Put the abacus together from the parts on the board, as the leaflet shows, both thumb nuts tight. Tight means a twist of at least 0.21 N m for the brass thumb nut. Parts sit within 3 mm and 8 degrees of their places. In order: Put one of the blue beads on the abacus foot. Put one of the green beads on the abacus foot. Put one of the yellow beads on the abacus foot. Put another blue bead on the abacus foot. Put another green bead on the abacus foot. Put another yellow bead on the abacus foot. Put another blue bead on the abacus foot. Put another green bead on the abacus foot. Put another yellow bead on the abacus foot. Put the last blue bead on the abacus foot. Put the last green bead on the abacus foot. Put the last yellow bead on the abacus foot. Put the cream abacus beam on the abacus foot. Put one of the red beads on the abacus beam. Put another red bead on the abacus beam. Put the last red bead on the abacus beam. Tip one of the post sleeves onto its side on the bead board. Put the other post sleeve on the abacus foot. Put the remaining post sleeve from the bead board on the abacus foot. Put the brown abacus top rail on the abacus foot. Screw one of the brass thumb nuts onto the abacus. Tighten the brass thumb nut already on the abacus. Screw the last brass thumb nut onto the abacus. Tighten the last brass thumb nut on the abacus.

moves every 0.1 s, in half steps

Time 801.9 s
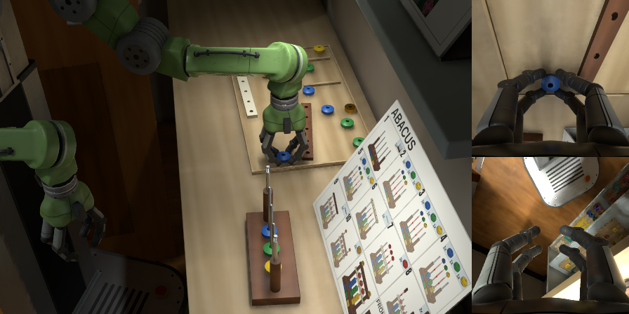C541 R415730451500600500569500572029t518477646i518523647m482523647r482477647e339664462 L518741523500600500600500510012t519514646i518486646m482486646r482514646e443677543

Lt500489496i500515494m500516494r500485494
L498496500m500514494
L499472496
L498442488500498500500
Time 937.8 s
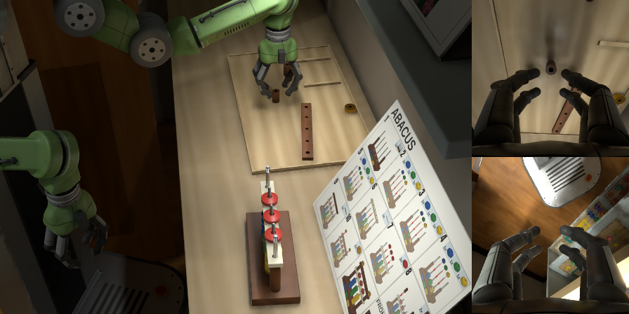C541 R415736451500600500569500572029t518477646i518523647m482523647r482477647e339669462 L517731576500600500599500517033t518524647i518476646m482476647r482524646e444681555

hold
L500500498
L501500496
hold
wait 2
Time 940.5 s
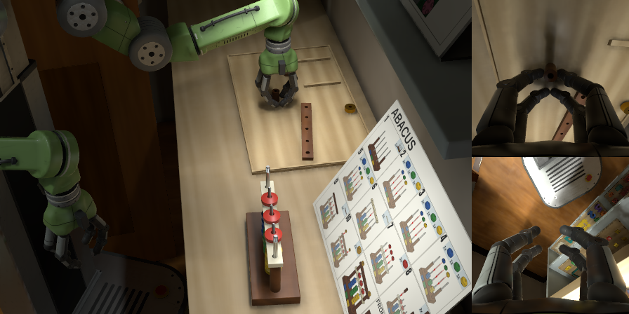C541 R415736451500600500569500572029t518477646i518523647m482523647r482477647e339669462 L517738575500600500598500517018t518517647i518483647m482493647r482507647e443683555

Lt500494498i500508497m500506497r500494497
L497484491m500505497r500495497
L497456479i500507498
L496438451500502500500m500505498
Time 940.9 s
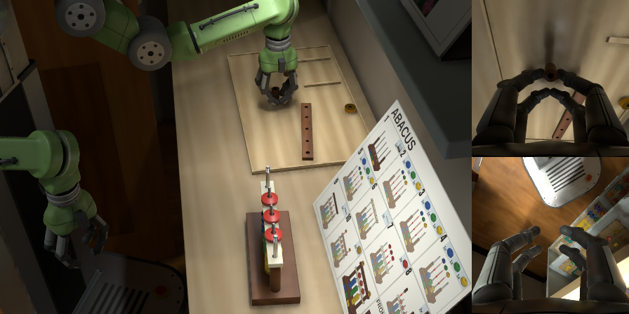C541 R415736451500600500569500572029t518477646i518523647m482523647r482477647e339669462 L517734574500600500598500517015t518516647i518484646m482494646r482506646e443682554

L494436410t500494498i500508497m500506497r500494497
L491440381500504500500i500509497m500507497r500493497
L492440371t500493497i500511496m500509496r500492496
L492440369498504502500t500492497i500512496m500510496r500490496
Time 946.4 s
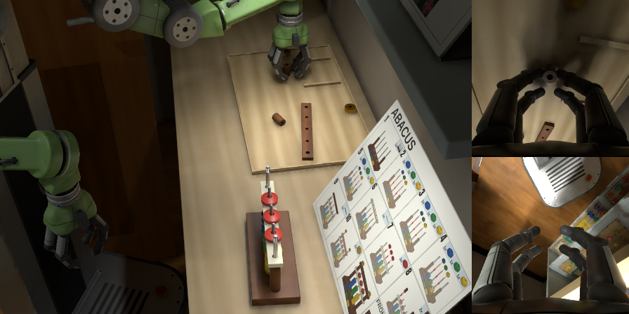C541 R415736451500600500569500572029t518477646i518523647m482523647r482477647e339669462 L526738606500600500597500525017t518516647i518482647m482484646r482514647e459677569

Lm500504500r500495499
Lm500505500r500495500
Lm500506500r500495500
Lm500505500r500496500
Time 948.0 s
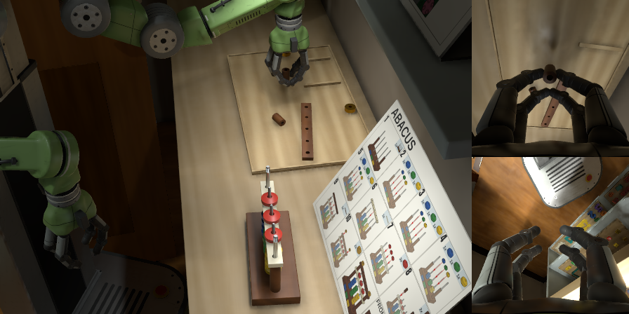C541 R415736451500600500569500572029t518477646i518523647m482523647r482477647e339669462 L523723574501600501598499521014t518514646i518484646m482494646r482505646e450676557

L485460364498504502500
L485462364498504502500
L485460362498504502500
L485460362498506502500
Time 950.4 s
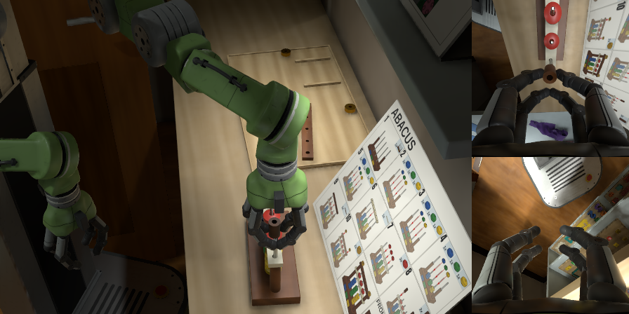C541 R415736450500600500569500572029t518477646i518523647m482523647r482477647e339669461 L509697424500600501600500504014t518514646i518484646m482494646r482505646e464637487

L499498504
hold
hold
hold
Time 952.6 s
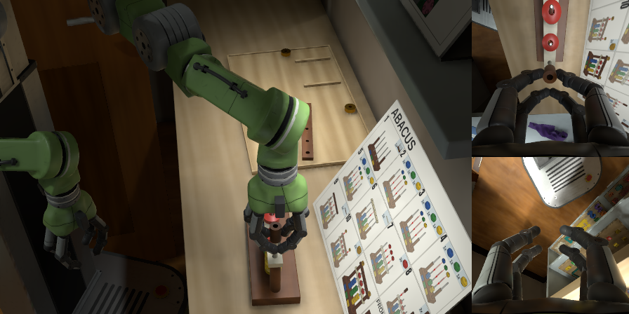C541 R415736450500600500569500572029t518477646i518523647m482523647r482477647e339669462 L509702425500600500600500504014t518514646i518484646m482494646r482505646e464639487

L497546504500500502500
L500544502
L500536502
L499526504
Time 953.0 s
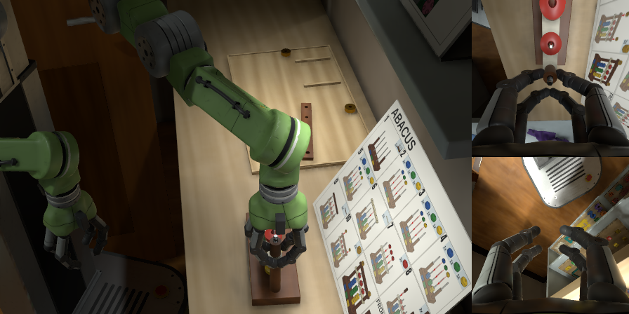C541 R415736450500600500569500572029t518477646i518523647m482523647r482477647e339669462 L509710424499600500600501504014t518514646i518484646m482494646r482505646e465643487

L499512504
L497504504
hold
hold
Lt500496499i500506498m500506498r500494498
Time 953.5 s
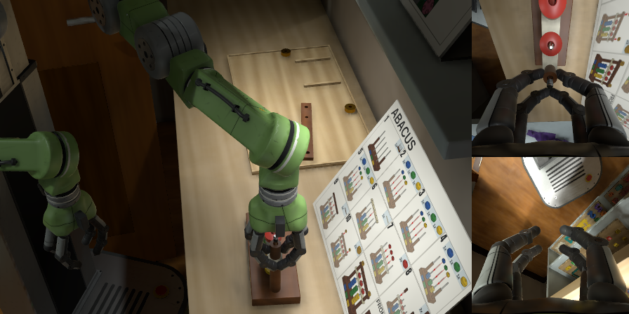C541 R415736450500600500569500572029t518477646i518523647m482523647r482477647e339669462 L509711425499600500600501504014t518514646i518484646m482494646r482505646e465644487

Lt500499500i500501500m500501500r500499500
Lt500501500i500499500m500499500r500501500
Lt500501500i500498500m500499500r500501500
Lt500502499i500498499m500498499r500502499
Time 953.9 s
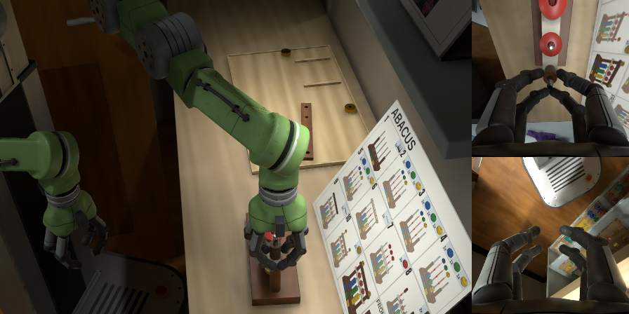C541 R415736450500600500569500572029t518477646i518523647m482523647r482477647e339669462 L509711425499600500600501504018t518516647i518482646m482492647r482507646e465644487

Lt500503500i500497500m500497500r500503500
Lt500508500i500492500m500487500r500513500
Lt500509501i500491501m500485501r500517501
Lt500505500i500494500m500487500
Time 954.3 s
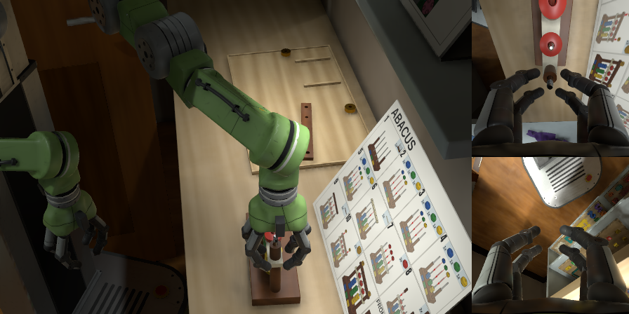C541 R415736450500600500569500572029t518477646i518523647m482523647r482477647e339669462 L509711425499600500600501504034t518524647i518475646m482480647r482520646e465644487

Lt500502500i500498500
Li500501500
hold
L500482502r500501500
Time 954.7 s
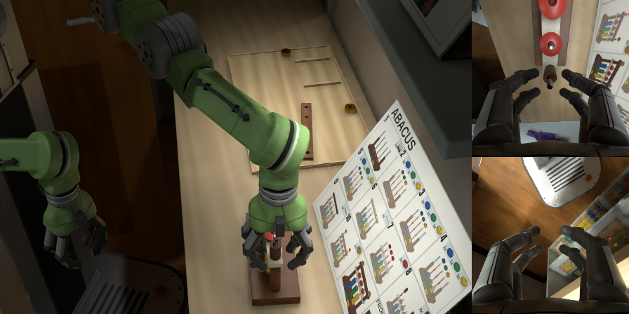C541 R415736450500600500569500572029t518477646i518523647m482523647r482477647e339669462 L509711425499600500600501504035t518525647i518475646m482475646r482525647e465644487

L500452502
L499426518498498500500
L501412547494498499500e490510539
Re500500500 L501430581490494498500e483532570
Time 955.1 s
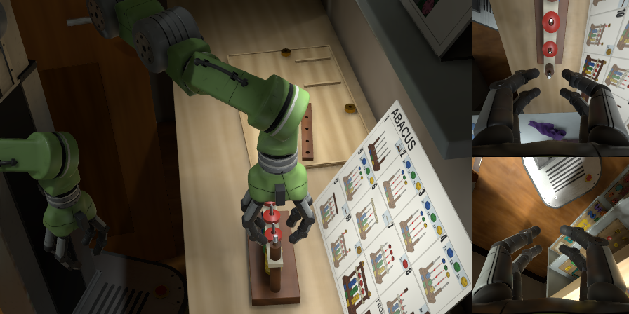C541 R415736450500600500569500572029t518477646i518523647m482523647r482477647e339669462 L509696430501600497600500505034t518525647i518475646m482475646r482525647e463643492

L505464608486490500500e477550594
L504492626482488501500
L507500637480488501500
L506502643480488499500
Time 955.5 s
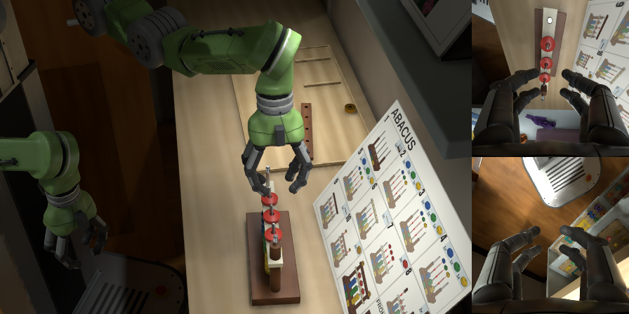C541 R415736451500600500569500572029t518477646i518523647m482523647r482477647e339669462 L511694455503598482599500514034t518525647i518475646m482475646r482525647e457655513

L505502645478486499500
L503504644478486499500
L503508644478486497500
L506514643478486497500
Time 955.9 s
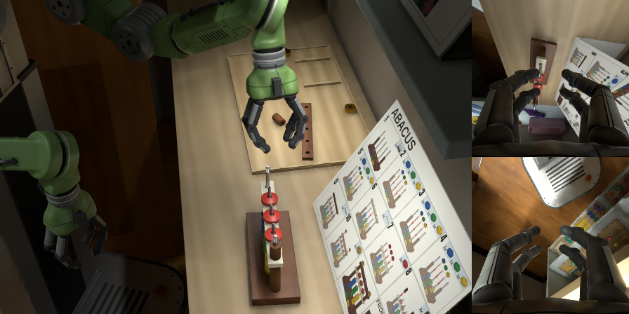C541 R415736451500600500569500572029t518477646i518523647m482523647r482477647e339669462 L512694484508594467597500524034t518525647i518475646m482475646r482525647e445665535

L506522641478486497500
L506528641479486495500
L504536638479484493500
L505544636479484493500
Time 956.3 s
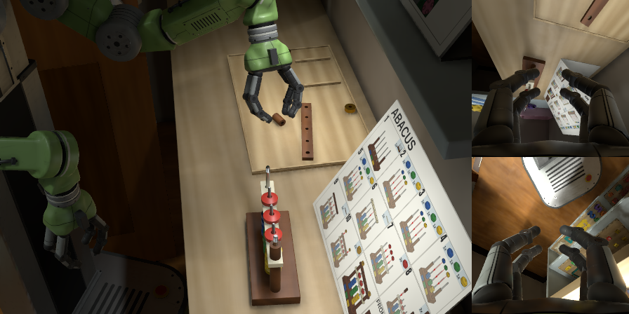C541 R415736451500600500569500572029t518477646i518523647m482523647r482477647e339669462 L513700513517587453594500534034t518525647i518475646m482475646r482525647e432671547

L503550632479486493500e461532518
L504556630479486493500e476532512
Re500496498 L504562628481486491500
L505566624481486491500
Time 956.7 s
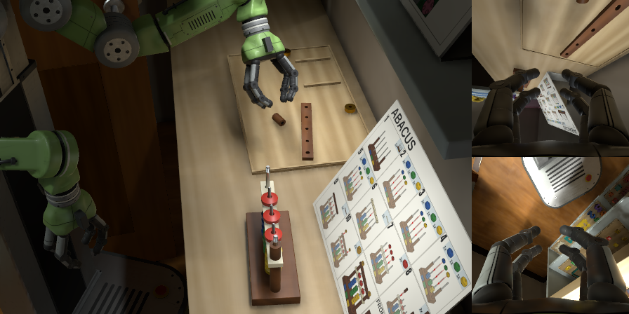C541 R415735451500600500569500572029t518477646i518523647m482523647r482477647e339670462 L514711539527577442591500542034t518525647i518475646m482475646r482525647e426677550

L505568622482484489500
L505572610482486489500
L502570575489490492500
L502564541496494497500
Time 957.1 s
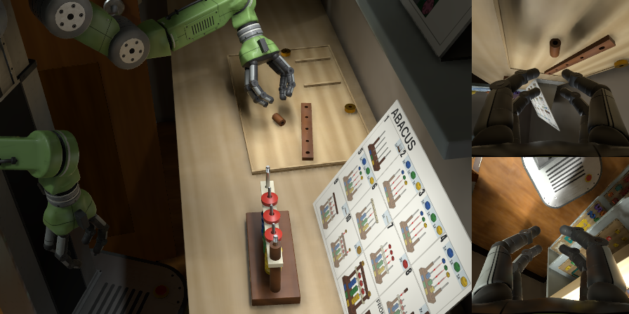C541 R415736451500600500569500572029t518477646i518523647m482523647r482477647e339669462 L515726558536568436587501549034t518525647i518475646m482475646r482525647e429681554

L500538514
L499512504
hold
hold
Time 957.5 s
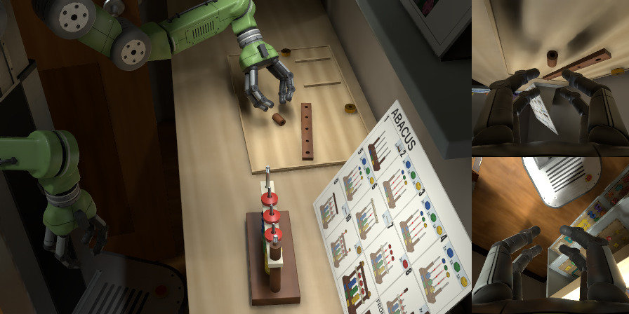C541 R415736451500600500569500572029t518477646i518523647m482523647r482477647e339669462 L515729560536568437587500550034t518525647i518475646m482475646r482525647e430683555

L500500500500500500500
L500500500
hold
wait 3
L499500496
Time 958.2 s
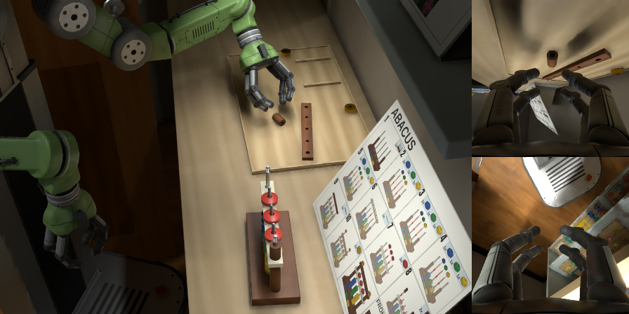C541 R415736451500600500569500572029t518477646i518523647m482523647r482477647e339669462 L515729560536568437587500550034t518525647i518475646m482475646r482525647e430683555

hold
hold
hold
L505512493
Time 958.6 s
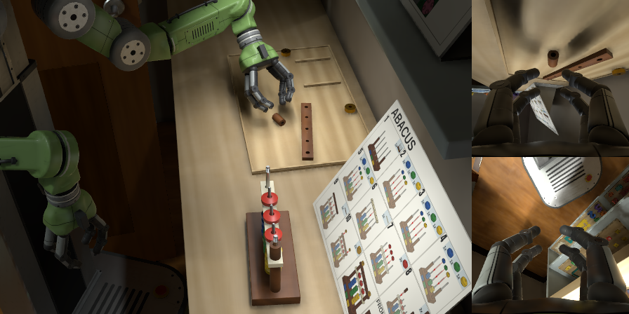C541 R415736451500600500569500572029t518477646i518523647m482523647r482477647e339669462 L515729559536568437587500550034t518525647i518475646m482475646r482525647e429683555

L510522485500498498500
L513530482
L510530485
L506526491500498500500
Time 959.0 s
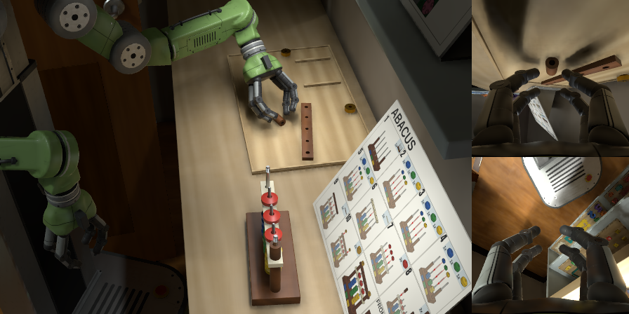C541 R415736451500600500569500572029t518477646i518523647m482523647r482477647e339669462 L517735556537568437586500550034t518525647i518475646m482475646r482525647e430684554

L503522496
L500514498
hold
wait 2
Li500500501
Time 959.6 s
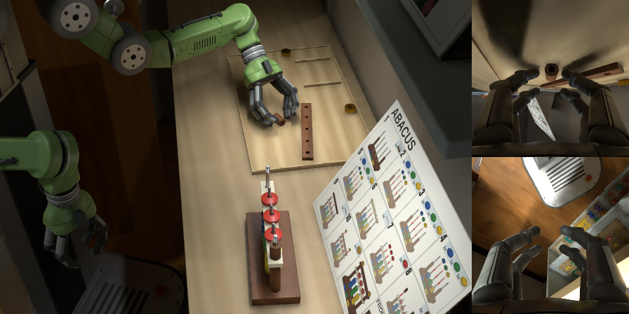C541 R415736451500600500569500572029t518477646i518523647m482523647r482477647e339669462 L518737556537568437586500551034t518525647i518475646m482475646r482525647e430685554

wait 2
Lt500495500i500505500m500504500r500494500
hold
L500502498t500495500i500506500m500504500r500494500
Lt500495500i500506500m500504500r500494500
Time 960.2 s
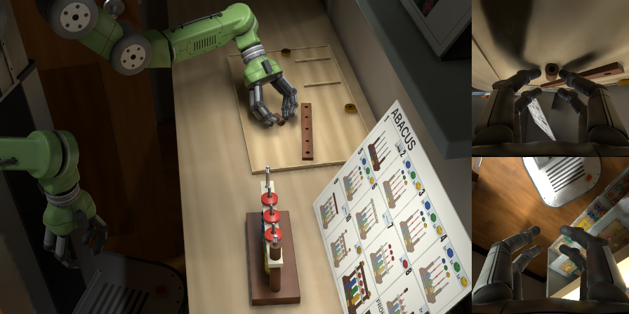C541 R415736451500600500569500572029t518477646i518523647m482523647r482477647e339669462 L518737556537568437586500551026t518520647i518478647m482478646r482520647e430685554

Lt500495500m500504500r500494500
Lt500495500i500506500m500504500r500494500
Lt500495500i500506499m500504500r500494499
Lt500495500i500506499m500504500r500494499
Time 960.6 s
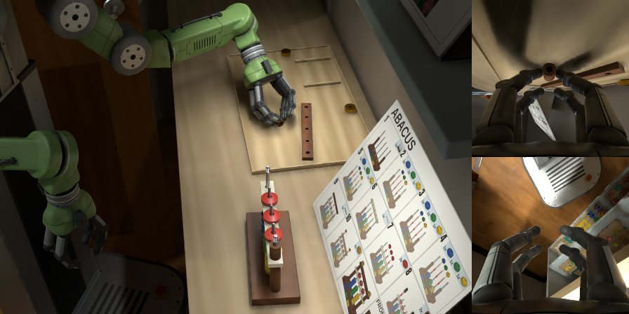C541 R415736451500600500569500572029t518477646i518523647m482523647r482477647e339669462 L517737556537568437586500551017t518514647i518481647m482483646r482513647e430685554

Lt501500500i500502499m500504500r500495500
Lm500504500r500496500
Lt500501499m500504500r500496500
Li500501500m500504500r500495500
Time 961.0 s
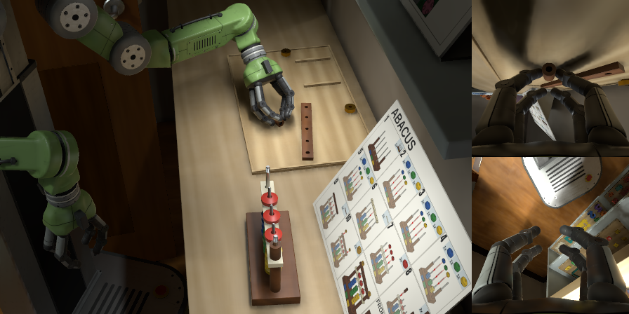C541 R415736451500600500569500572029t518477646i518523647m482523647r482477647e339669462 L518737556538568437586500551017t519514647i518481647m482487646r482508646e430685554

Lm500504500
Lm500505500
Lm500505500
Lm500505500
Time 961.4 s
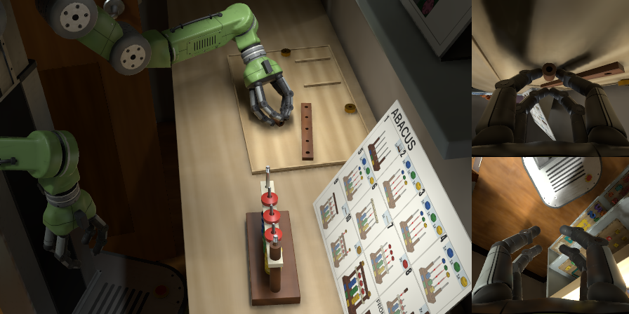C541 R415736451500600500569500572029t518477646i518523647m482523647r482477647e339669462 L518737556538568437586500551018t518515646i518481647m482491647r482505647e430685554

Lt500498499i500505498m500504498r500495498
Lt500494498i500510497m500509495r500489495
Lt500491497i500515495m500513493r500484492
Lt500491497
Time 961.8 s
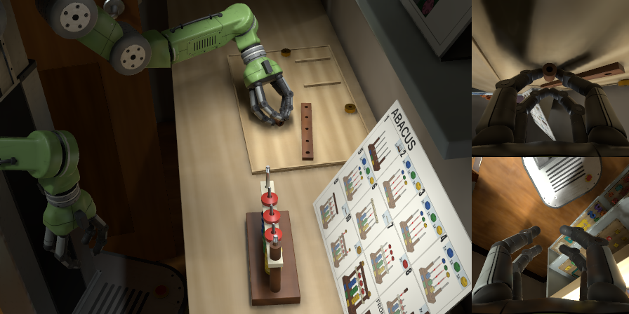C541 R415736451500600500569500572029t518477646i518523647m482523647r482477647e339669462 L518737556538568437586500551014t518513646i518483646m482493646r482504647e430685554

L500488500
L500466500
L501446496496494510500t500493497i500510497m500511495r500488494
L498440488488480526500t500496498i500506498m500507497r500492496
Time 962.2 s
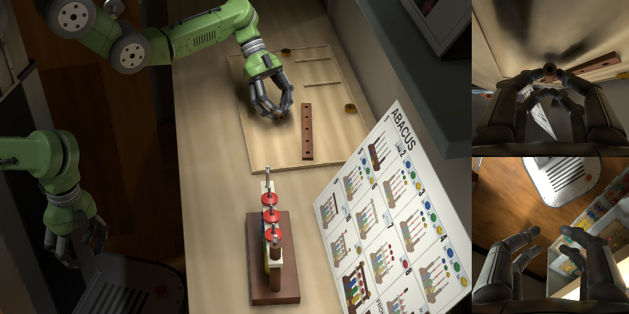C541 R415736451500600500569500572029t518477646i518523647m482523647r482477647e339669462 L518732556537568437585502553014t518513646i518483646m482493646r482504647e429684554

L496440475480468539500t500495498i500507498m500508497r500491496
L494444459474460549500t500494498i500509497m500510496r500489495
L494450446473458552500t500492497i500510496m500511495r500488494
L493456440475458553500t500491497i500512496m500513494r500487494
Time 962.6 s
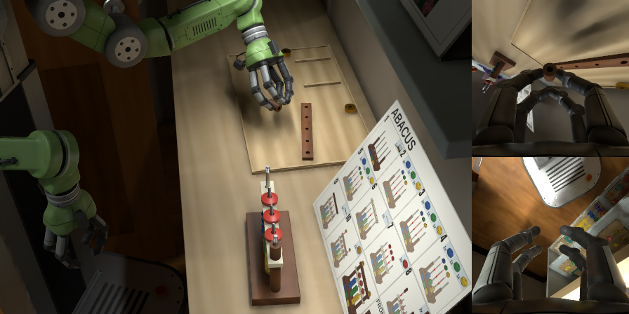C541 R415736451500600500569500572029t518477646i518523647m482523647r482477647e339669462 L516720548532569435562536570014t518513646i518483646m482492646r482504646e428678552

L492458438477458555500
L490458438477456555500r500486493
L490458438479456555500
L492460436481456556500e497482493
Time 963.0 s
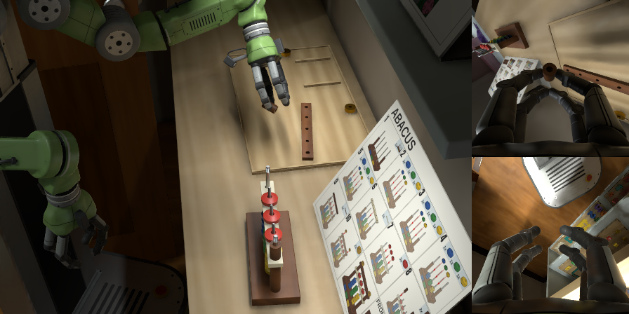C541 R415736451500600500569500572029t518477646i518523647m482523647r482477647e339669462 L514711535525570434519564575014t518513646i518483646m482492646r482503646e426673550

L492464434481456556500e499492496
L490468434483456554500e501498496
L491470432485456554500e503498496
L491472432485456556500e505498497
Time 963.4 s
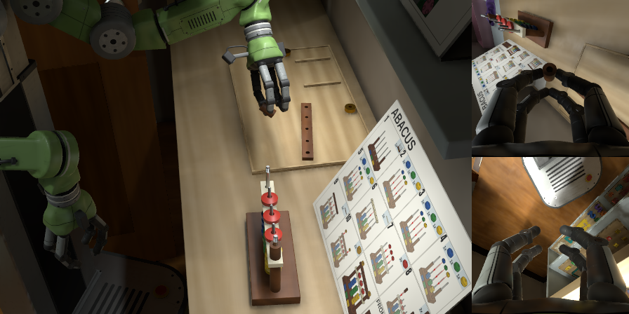C541 R415736451500600500569500572029t518477646i518523647m482523647r482477647e339669462 L513704521519572433469569565014t518513646i518483646m482492646r482503646e426671549

L491474430485456556500e509498497
L491476430487454555500e509496495
L491480428491454555500e511498496
L489484427491454555500e513496494
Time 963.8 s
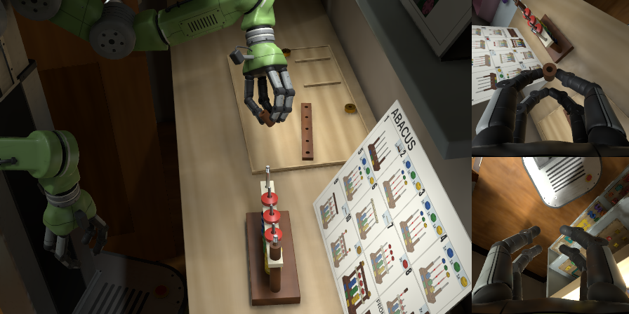C541 R415736451500600500569500572029t518477646i518523647m482523647r482477647e339669462 L511700506512572432426552542014t518513646i518483646m482492646r482503646e428671549

L489488427493454556500e515498492
L489490427493454556500e518496491
L489494427495454556500
L489494427495456554500
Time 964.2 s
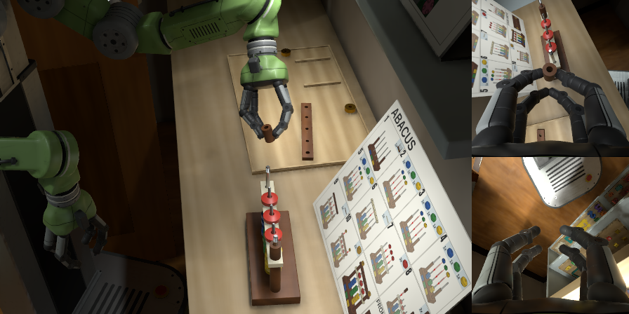C541 R415736451500600500569500572029t518477646i518523647m482523647r482477647e339669462 L508698490506573432402518512014t518513646i518483646m482492646r482503646e431669547

L490502434498466540500
L492512438499482520500
L493514454
L495508479
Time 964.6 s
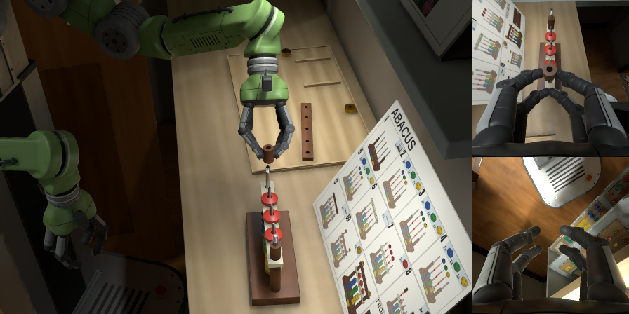C541 R415736451500600500569500572029t518477646i518523647m482523647r482477647e339669462 L506699478502573432400499496014t518513646i518483646m482492646r482503646e434668544

Lt500493497i500510497m500511495r500488494
Lt500496498i500506498m500507497r500493496
Li500505499m500506498r500494498
Lt500496498r500494497
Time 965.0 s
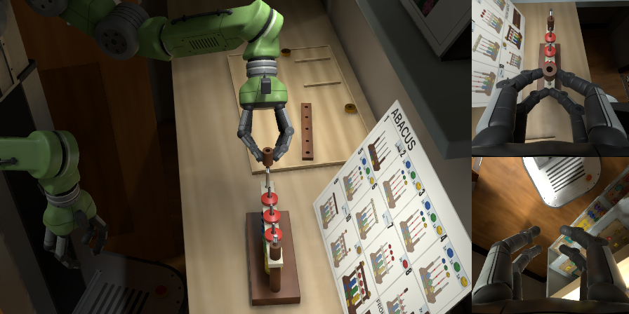C541 R415736451500600500569500572029t518477646i518523647m482523647r482477647e339669462 L506700477503573432400500496015t518513646i518483646m482492647r482504647e433669544

hold
hold
hold
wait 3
L500502502
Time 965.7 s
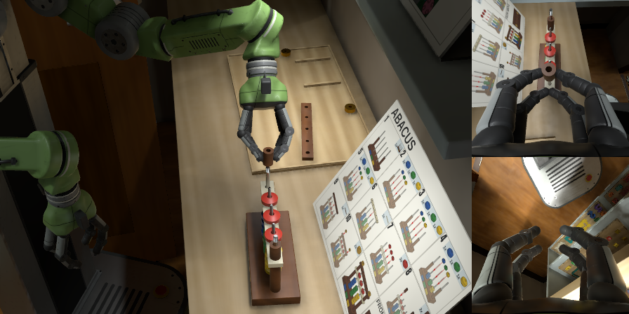C541 R415736451500600500569500572029t518477646i518523647m482523647r482477647e339669462 L506700477503573432400500496015t518513646i518482647m482492647r482504647e433669544

L500506502
L500510502
L500512502
L498512502
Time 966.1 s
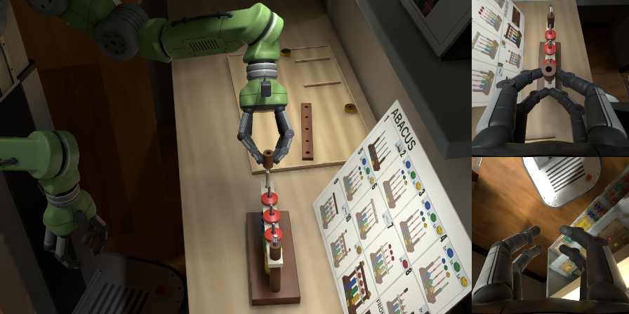C541 R415736451500600500569500572029t518477646i518523647m482523647r482477647e339669462 L506702478503573432400500496015t518513646i518482647m482492647r482504647e433669544

L498512500
L500508500
hold
L500500502
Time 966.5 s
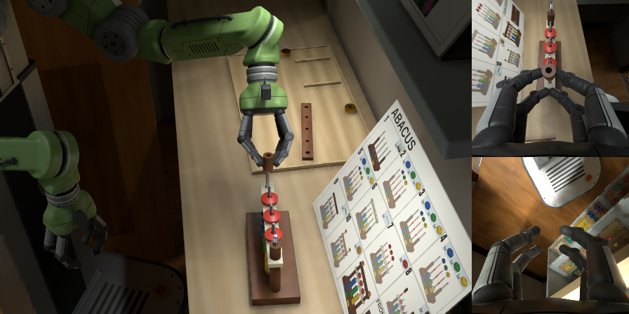C541 R415736451500600500569500572029t518477646i518523647m482523647r482477647e339669462 L506703478503573432400500496015t518513646i518482647m482492647r482504647e433670545

hold
hold
L500518500
L500536500
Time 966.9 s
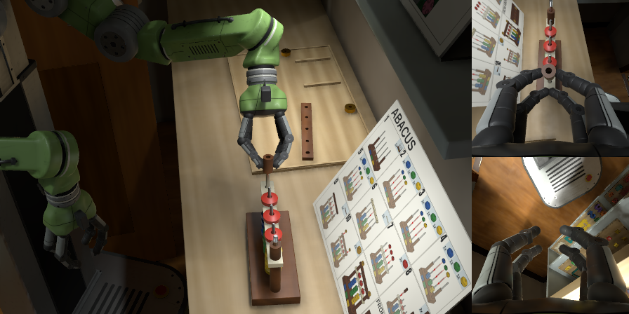C541 R415736451500600500569500572029t518477646i518523647m482523647r482477647e339669462 L506706478502573432400500496015t518513646i518482647m482492647r482504647e433670545

L500546502
L500544502
L500538502i500507498m500507497r500493497
L500528502i500508497m500508496r500491496
